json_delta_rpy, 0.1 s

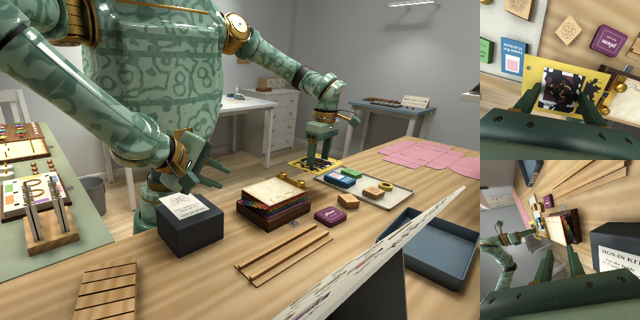R 392 -46 959, -1 84 -55, -2 -55 -84, 26. L 389 328 917, -2 1 -100, 7 -100 -1, 71. Base. Camera 834 -365 1212, -71 60 -36, 64 77 3

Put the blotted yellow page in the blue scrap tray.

{"left": {"grip": 0.56}}
